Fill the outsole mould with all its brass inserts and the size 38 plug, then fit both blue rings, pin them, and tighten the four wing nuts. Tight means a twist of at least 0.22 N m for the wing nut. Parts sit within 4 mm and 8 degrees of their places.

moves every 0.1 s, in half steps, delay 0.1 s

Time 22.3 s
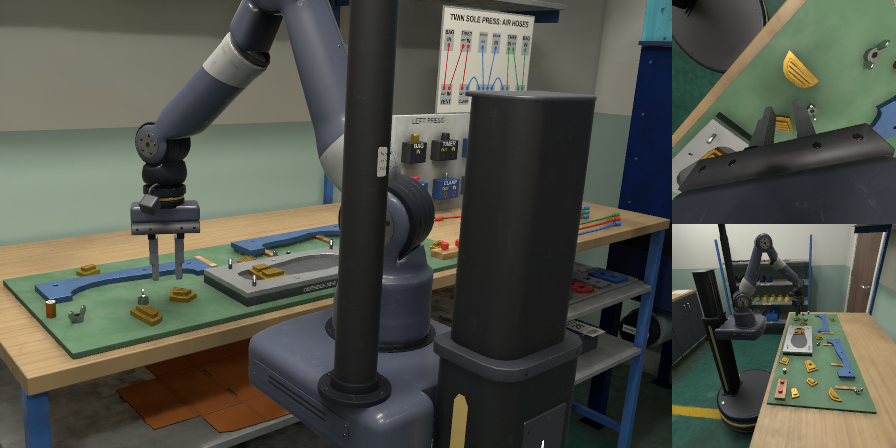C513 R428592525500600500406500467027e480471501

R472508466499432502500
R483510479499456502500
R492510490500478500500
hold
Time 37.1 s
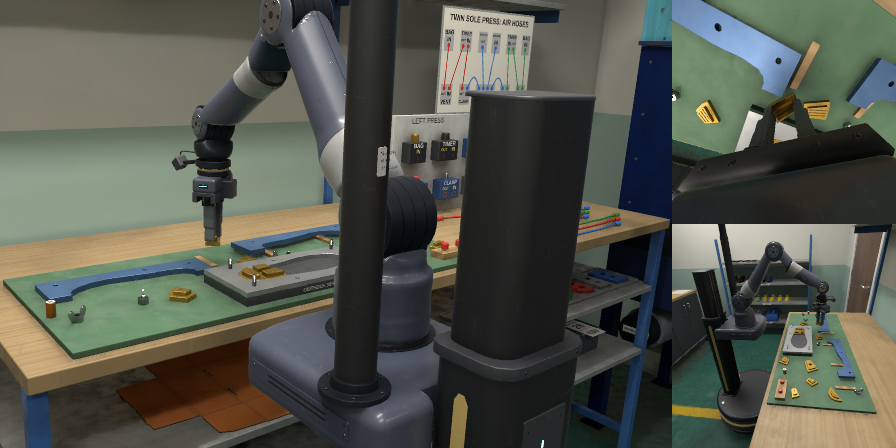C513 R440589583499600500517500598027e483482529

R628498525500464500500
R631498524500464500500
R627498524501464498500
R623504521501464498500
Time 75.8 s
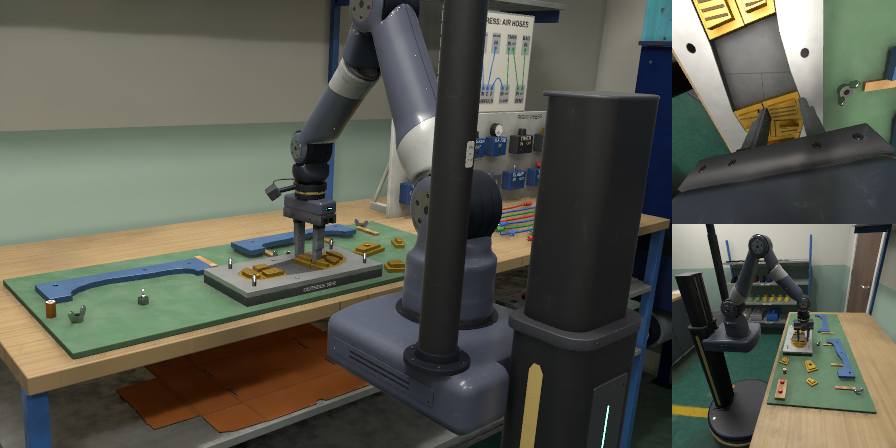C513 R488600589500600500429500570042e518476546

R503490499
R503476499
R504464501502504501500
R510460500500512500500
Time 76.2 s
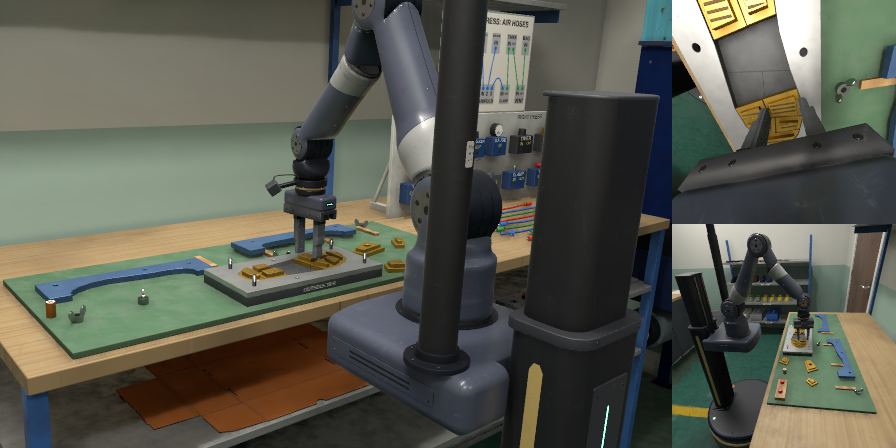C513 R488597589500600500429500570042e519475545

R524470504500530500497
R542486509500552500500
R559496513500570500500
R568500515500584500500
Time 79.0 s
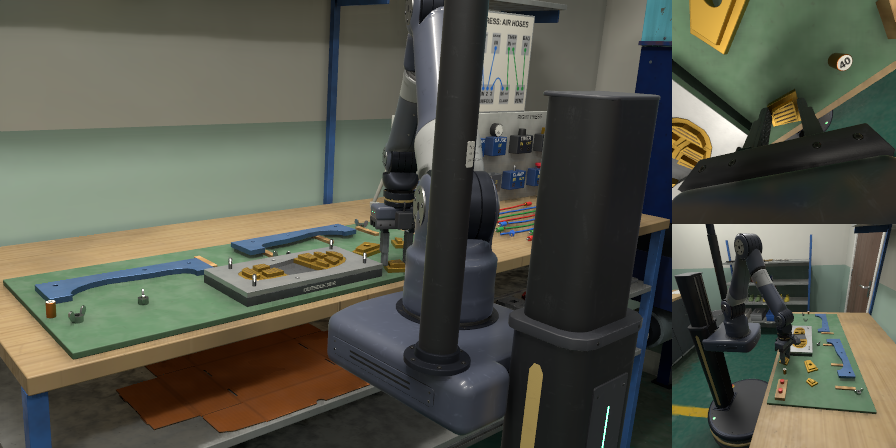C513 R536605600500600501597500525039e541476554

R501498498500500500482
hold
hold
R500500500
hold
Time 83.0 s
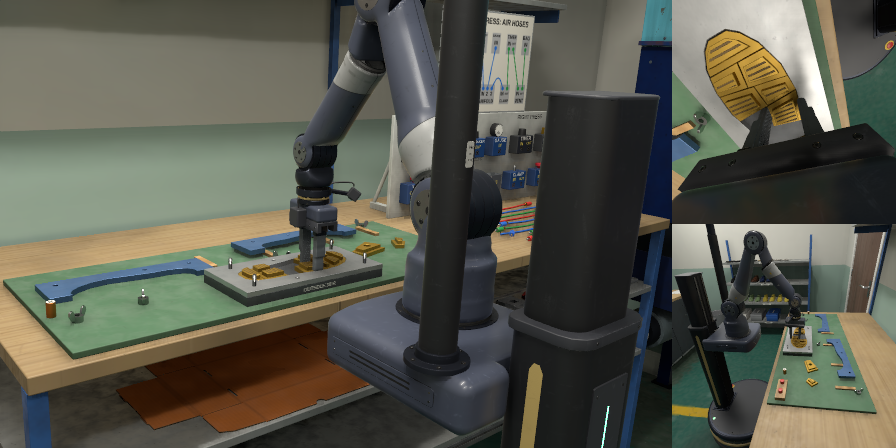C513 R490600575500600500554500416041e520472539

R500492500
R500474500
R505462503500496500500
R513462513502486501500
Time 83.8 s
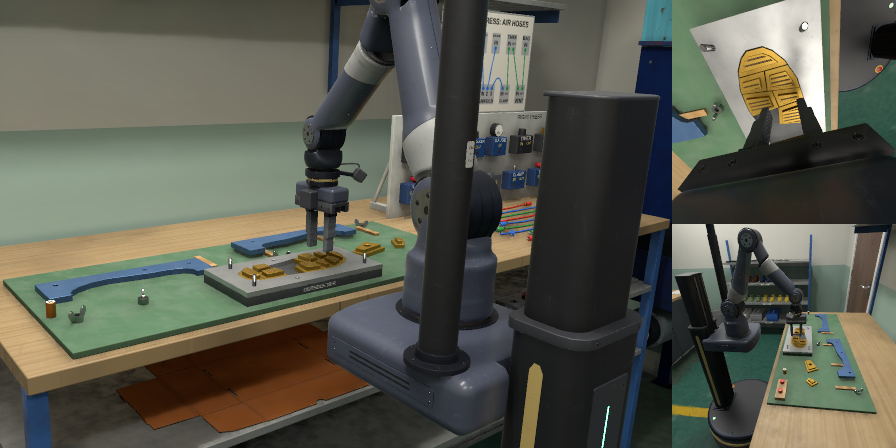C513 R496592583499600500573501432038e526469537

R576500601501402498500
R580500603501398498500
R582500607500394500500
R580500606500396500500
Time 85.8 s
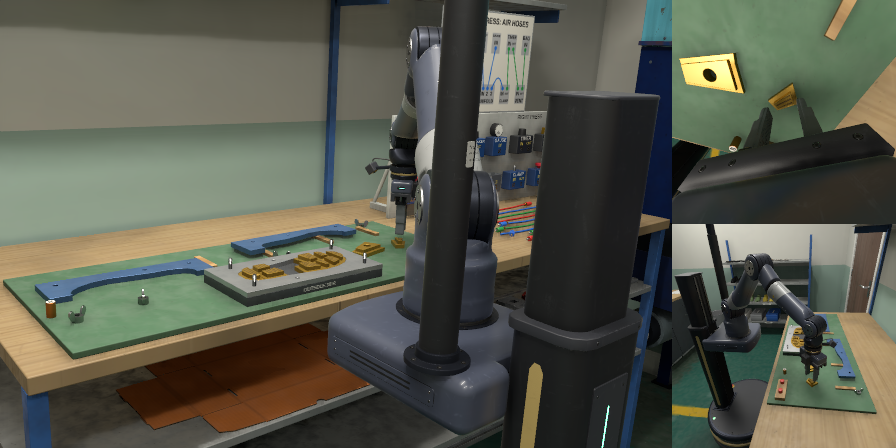C513 R543599646500600500519499598038e545495575

R501520498
R501508498
hold
hold
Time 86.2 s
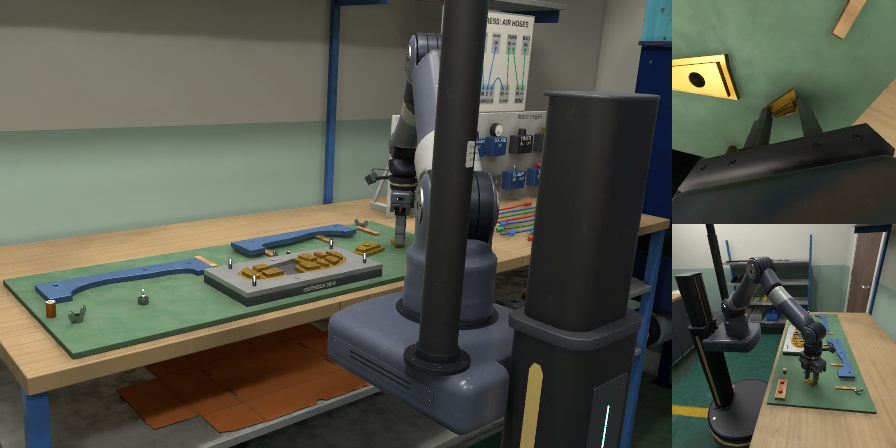C513 R543604646500600501519499598038e545497577

R499498497500500500481
hold
hold
hold
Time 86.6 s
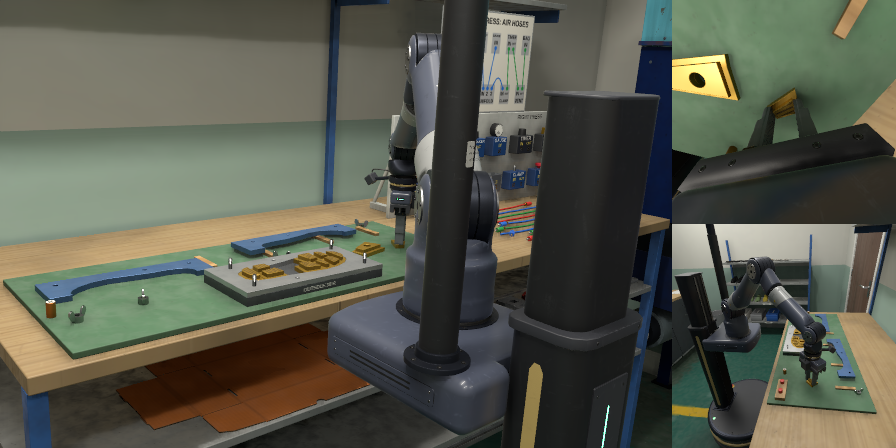C513 R543604646500600501519499598030e545497577

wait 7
R499496497
hold
hold
R501498498
hold
R501482498
R499462497
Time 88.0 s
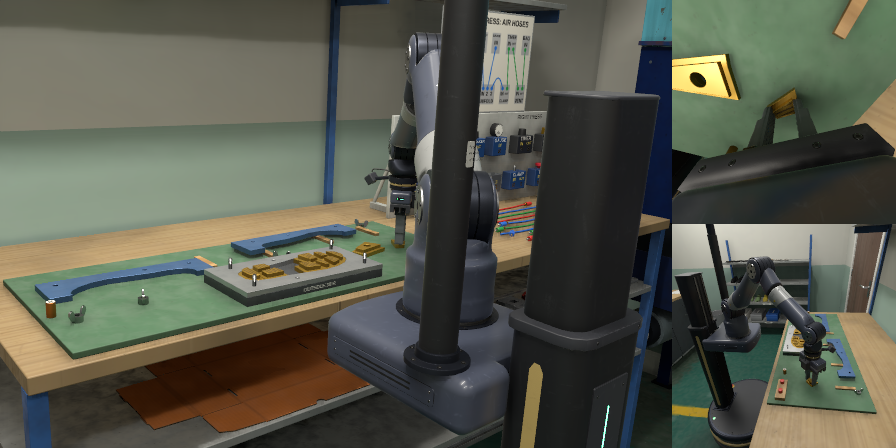C513 R543604646500600500519500598029e545497577

R494442491500508500500
R484432481500518500500
R462442460500542500500
R441464438500568500500
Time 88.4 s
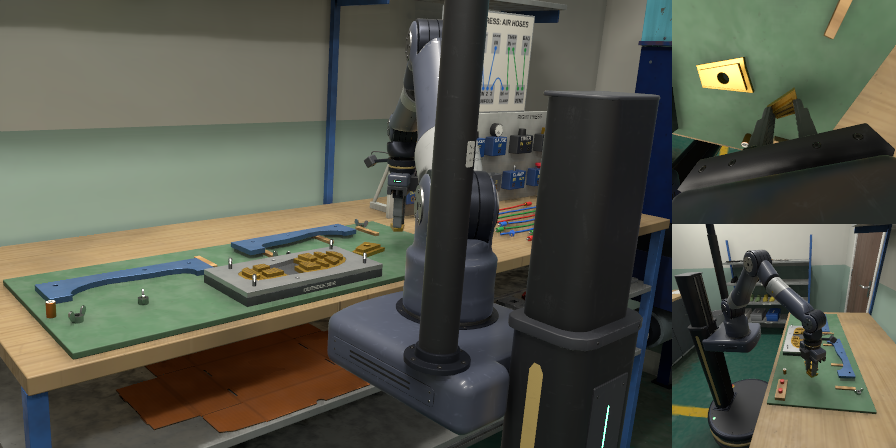C513 R540592643500600501529499596029e544491572

R423484421500588500500
R416494414500596500500
R414498410499600502500
R412498406501604503500
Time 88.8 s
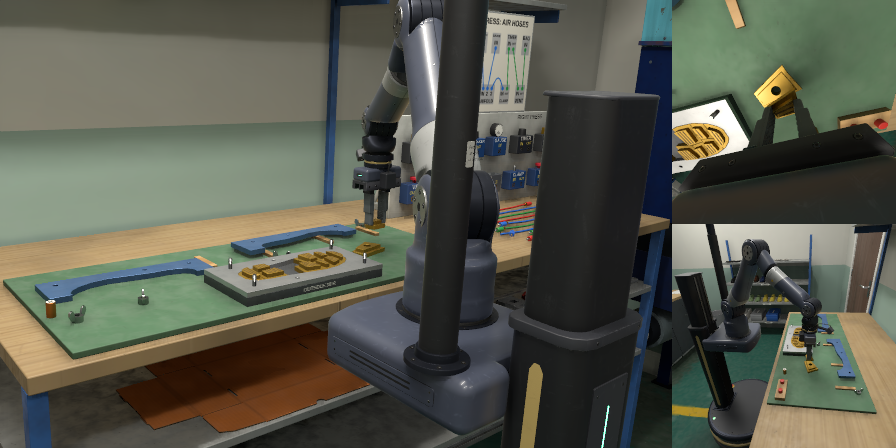C513 R523589626501600501582499557029e537481561

R413498407500604500500
R412498409500604500500
R413498411499602502500
R412498409501604503500
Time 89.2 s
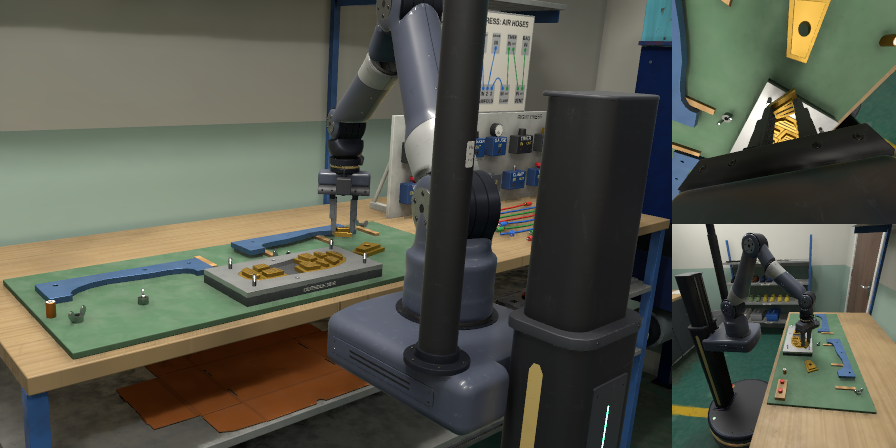C513 R504589606501600501599500484029e529475550

R414502410501602503500
R419506416499596502500
R435516432499578502500
R455526452500554500500
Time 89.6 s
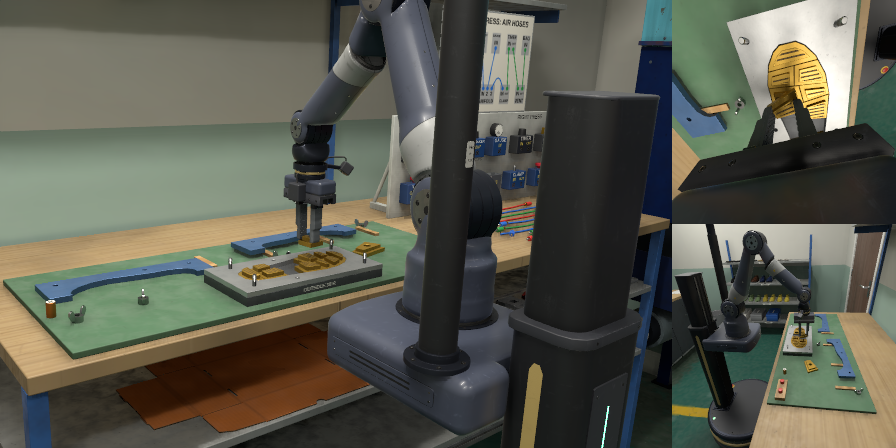C513 R486590588500600501563501423029e522472540

R478526475499530502500
R493520493
R500512500
R500504500500500500500
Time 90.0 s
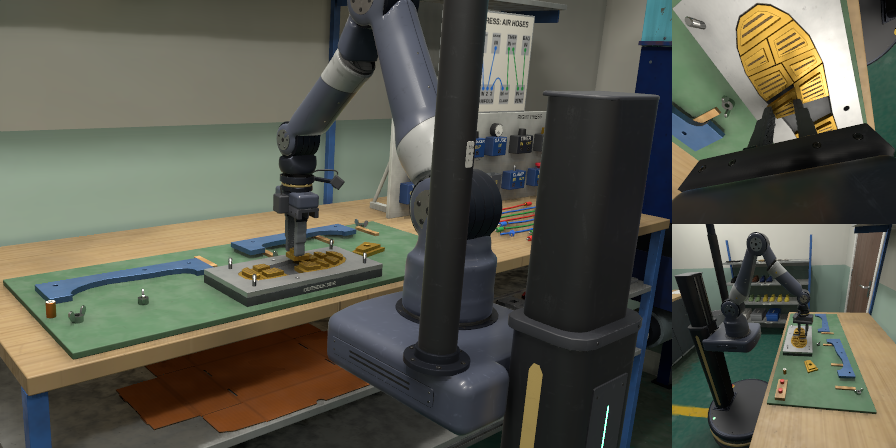C513 R481595583499600500548501412029e517473540

hold
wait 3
R502498501
R503500502
hold
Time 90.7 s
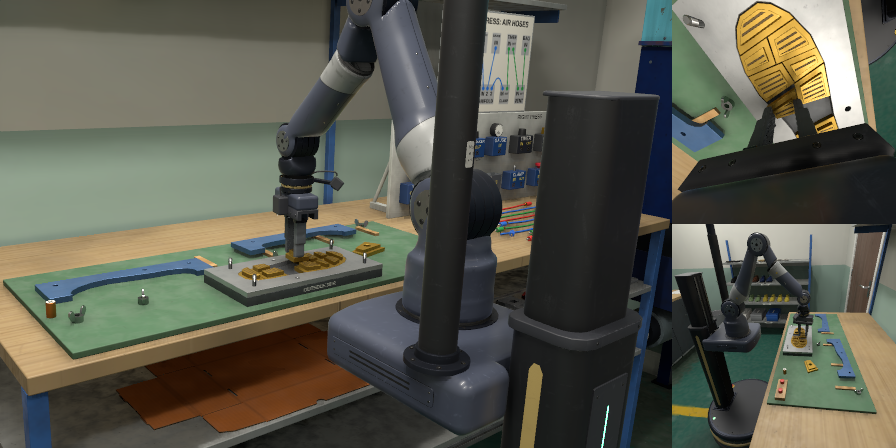C513 R481596583499600500548501412029e517474541

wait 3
R501500498
R501504498
R501508498
R503508499
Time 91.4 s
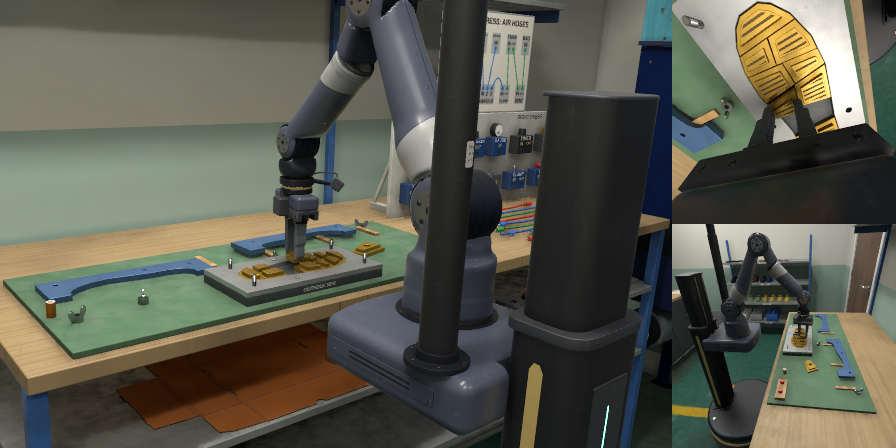C513 R481597583499600501548501412029e517474541

R501508498
R501508498
R501508498
R502506501
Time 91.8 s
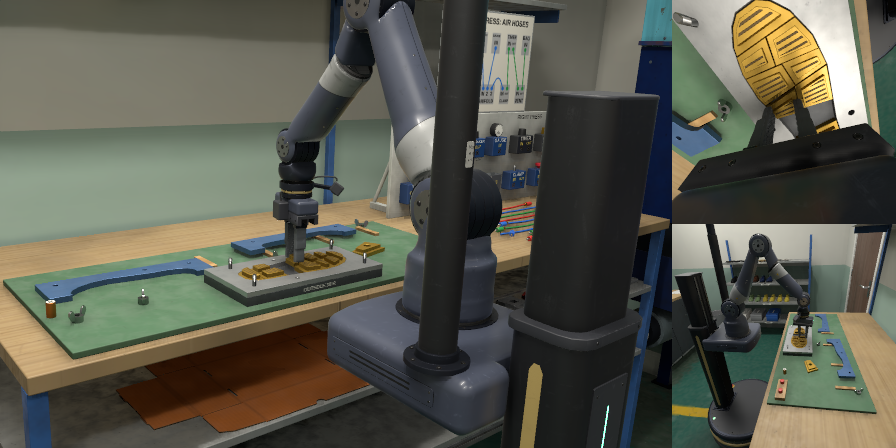C513 R481599583499600500548501412029e516475542

hold
hold
R501500498500500500510
R501500498500500500504
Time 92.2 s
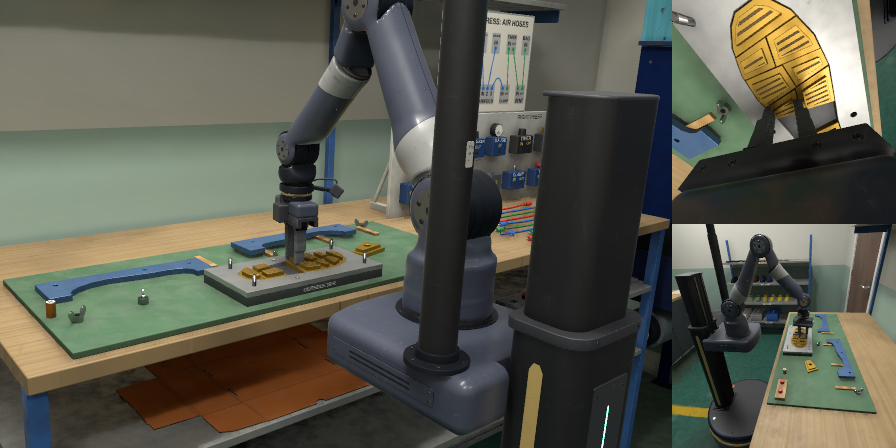C513 R481600583499600500548501412029e515475543

R501498498
R503484499
R503468499
R507462507500504500500
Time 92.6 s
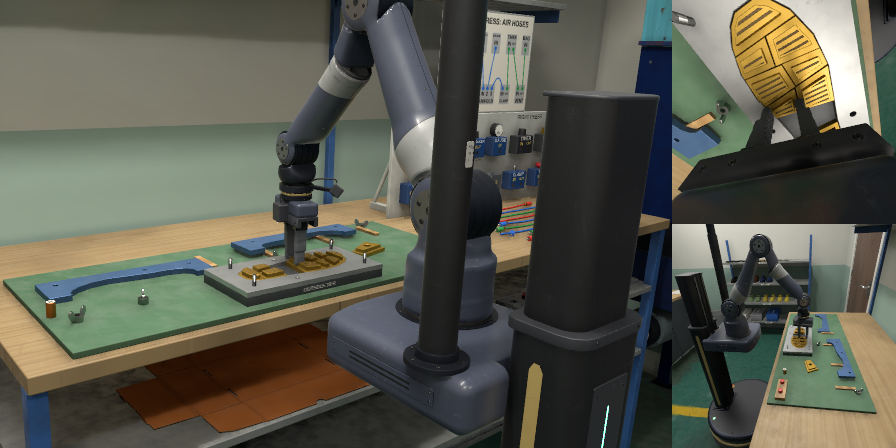C513 R481599583500600500548500412033e516475542

R518464517500510500540
R538474543500524500500
R563490567500540500500
R579500586500550500500
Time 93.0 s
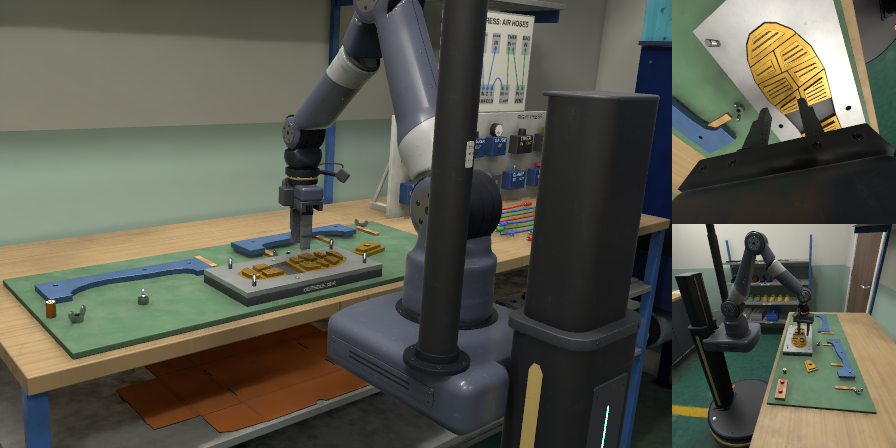C513 R485592588499600501539501408044e520472541

R587500596500556500500
R591500601501558498500
R591500601501558498500
R585502595501554498500
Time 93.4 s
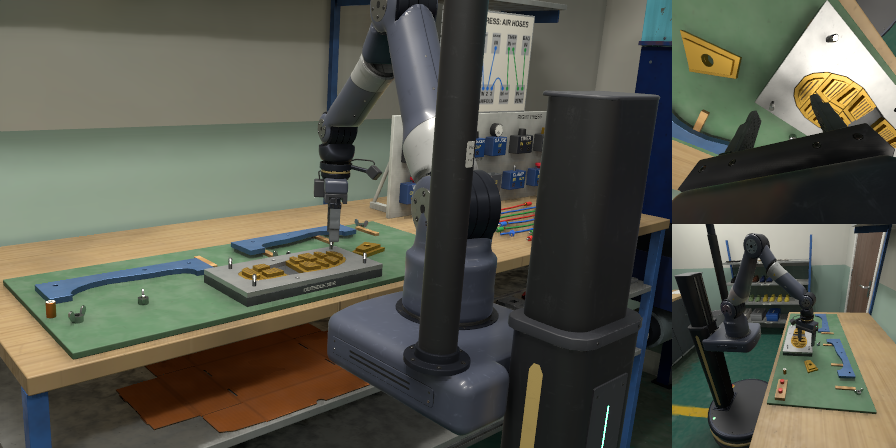C513 R503592608499600500500500400073e528476551

R579506586501550498500
R558510561501536498500
R534514535503522499500
R515510517503510499500
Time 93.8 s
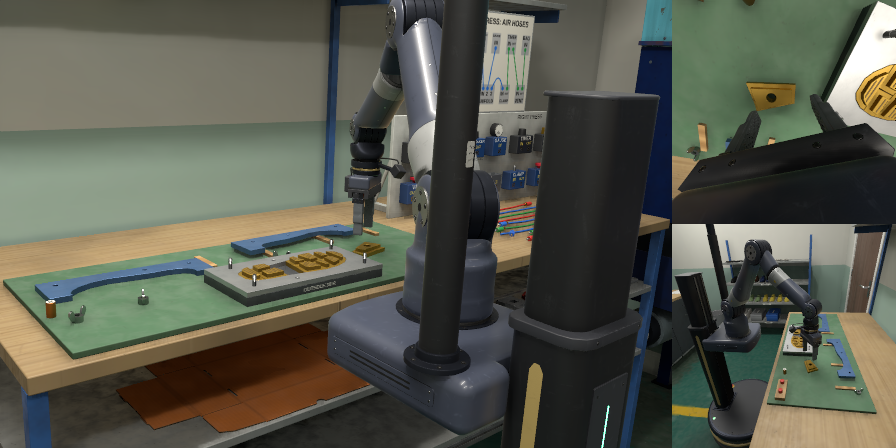C513 R520593626500600500465500406073e534482562

hold
R501498498500500500500
hold
R501500498
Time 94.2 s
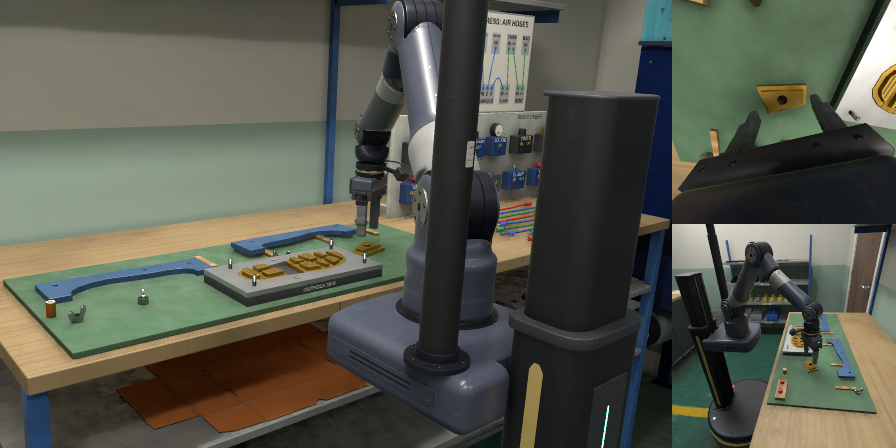C513 R522594628500600501461501408073e535483563

R498516499
R499534497
R499542497
R501538498
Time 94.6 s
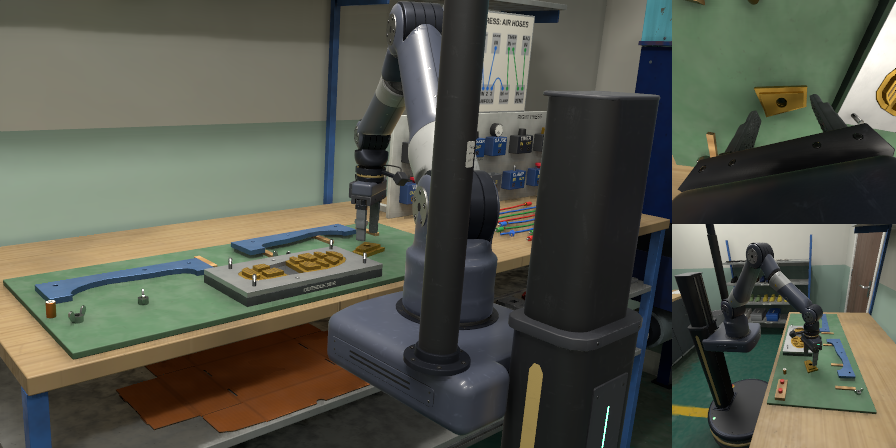C513 R521598628500600501461501408073e535485565

R500526500
R501514498
hold
hold
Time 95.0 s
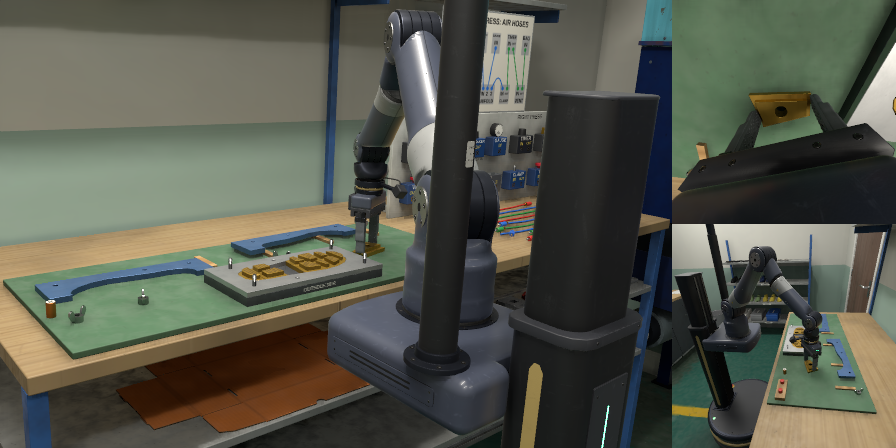C513 R521604628500600501461501408073e534488568

R500498500500500500481
hold
hold
hold
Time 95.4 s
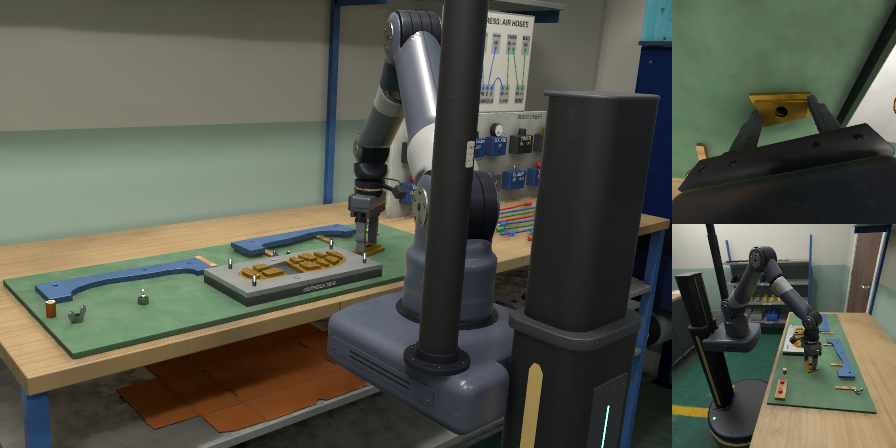C513 R521604628500600500461500408066e534488568

hold
hold
R501482498
R499462497500498500500
R496440492500494500500
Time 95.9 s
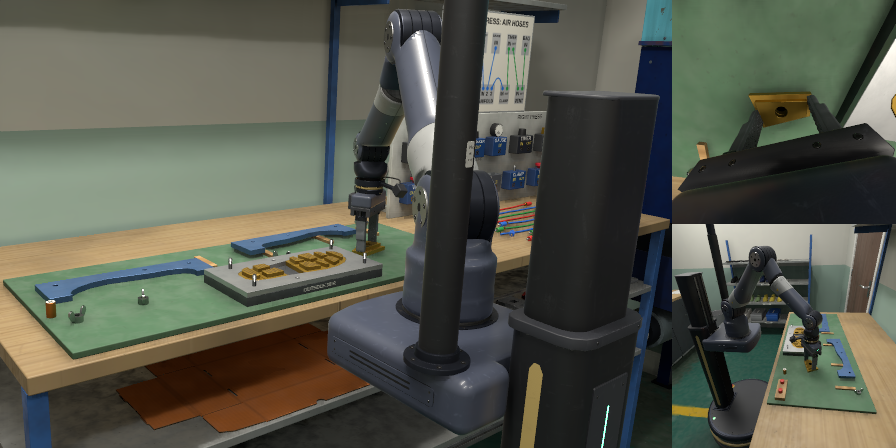C513 R521602628500600500461500408066e534487568

R486430481500488500500
R467442456500474500500
R448460431500460500500
R436480413500448500500
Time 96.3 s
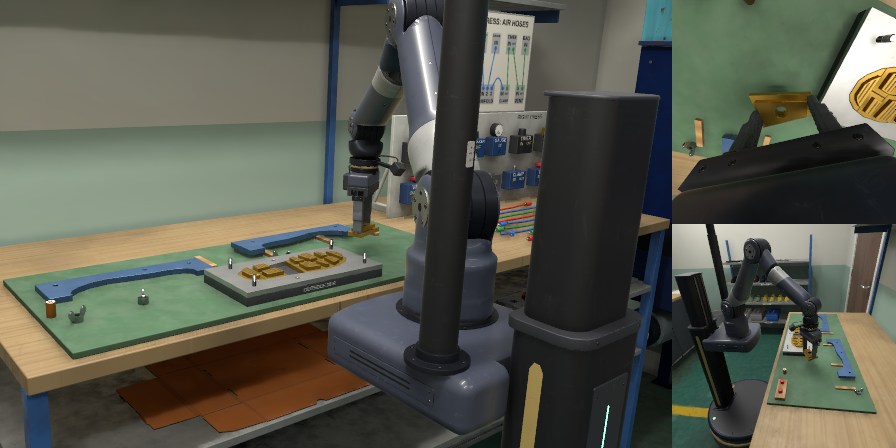C513 R516590621500600500475500403066e534480559

R429490403500442500500
R425496400500440500500
R424498399499438502500
R425498400499440502500
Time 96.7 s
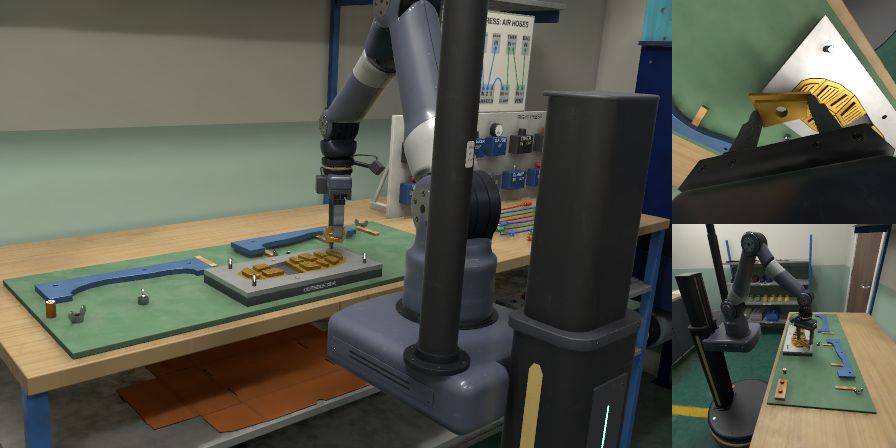C513 R500589601500600501518501402066e528473547

R427498404499442502500
R429502405499442502500
R435510412500446500500
R451518433500460500500
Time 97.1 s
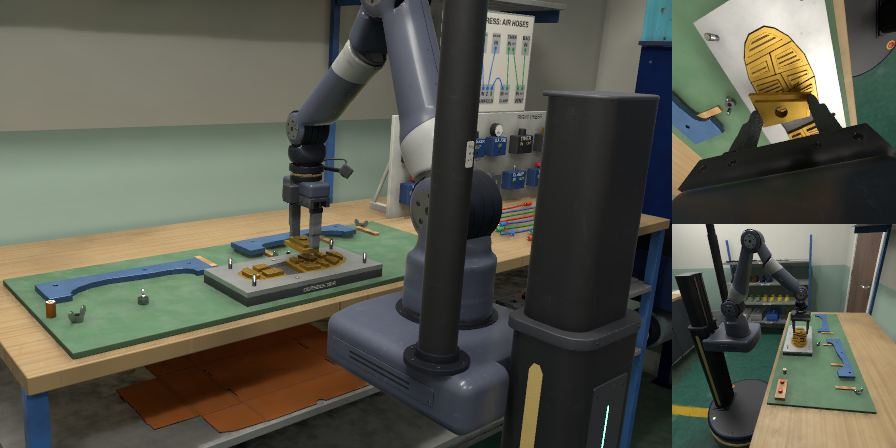C513 R486590582500600501554501416066e522470536

R467524456499472502500
R485524480
R496518495
R500506500500500500500
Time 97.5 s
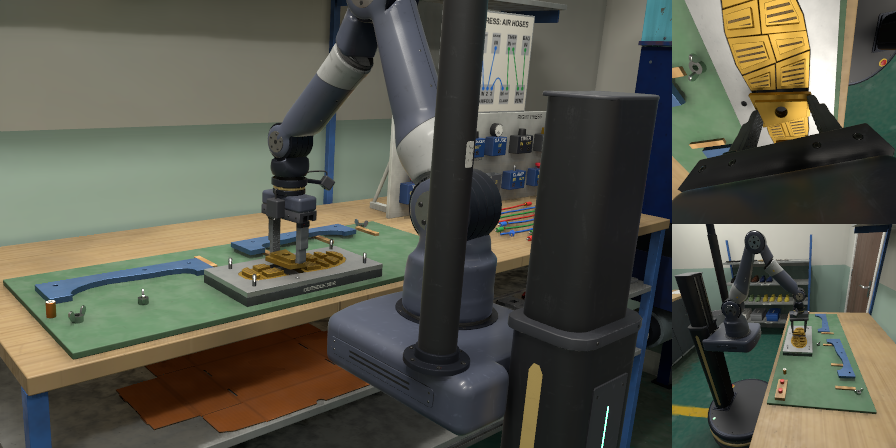C513 R478595572499600500571501430066e517471534

hold
hold
R503498499
R501502498
R501504498
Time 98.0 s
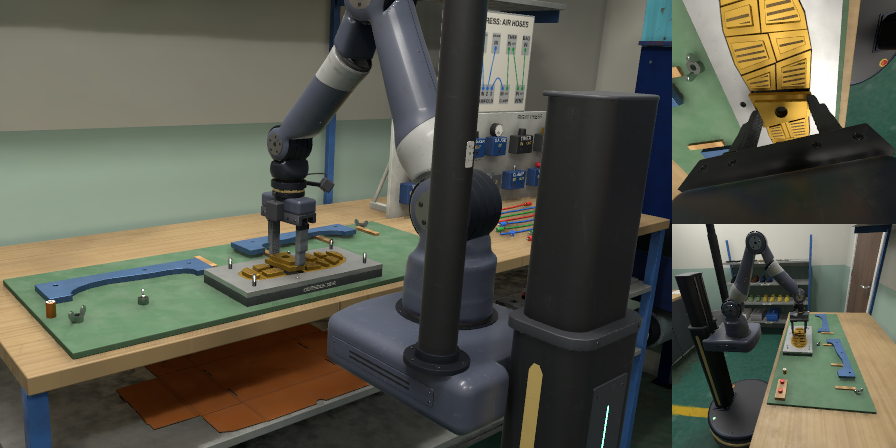C513 R478596572500600501571501430066e516472535

R500506500
R502506501
R502506501
R501506498
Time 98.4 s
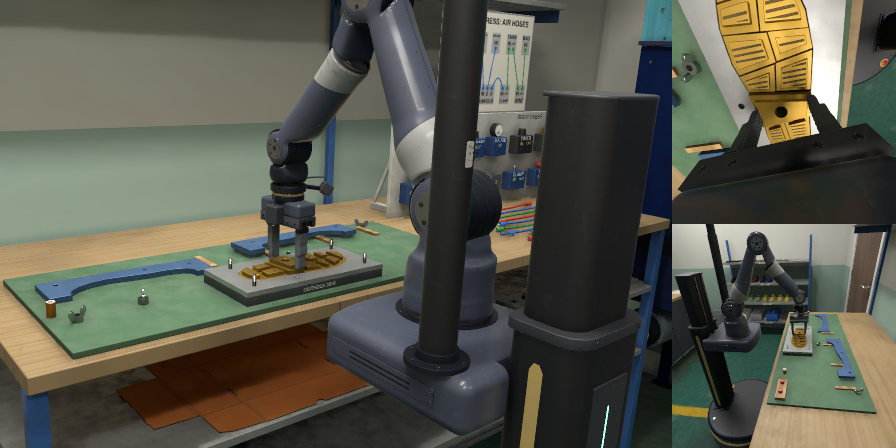C513 R478598572500600500571500430066e515473536

R501506498
R503504499
hold
R503498499
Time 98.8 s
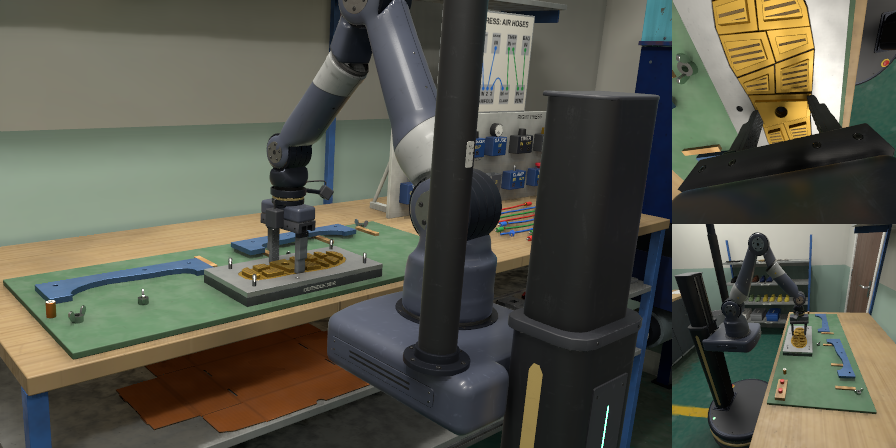C513 R478600572500600501571501430066e514473537

hold
hold
R501500498500500500510
R501500498500500500506
hold
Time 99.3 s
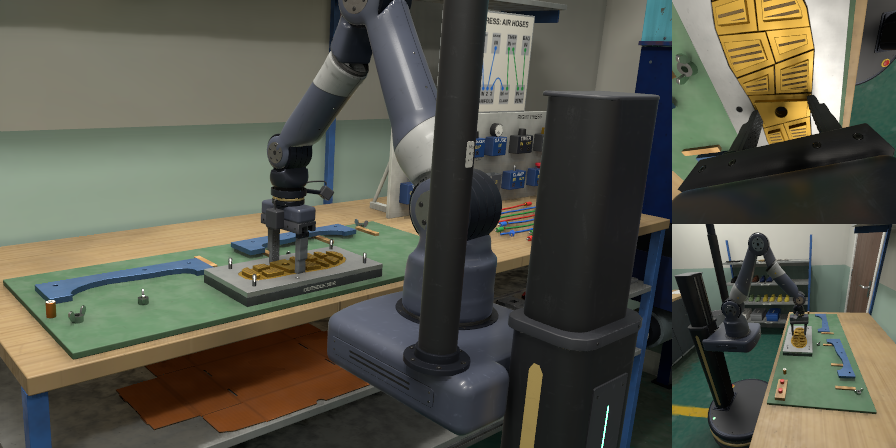C513 R478600572500600501571501430066e514473537

hold
R502492501
R502476501
R497464498500496500500
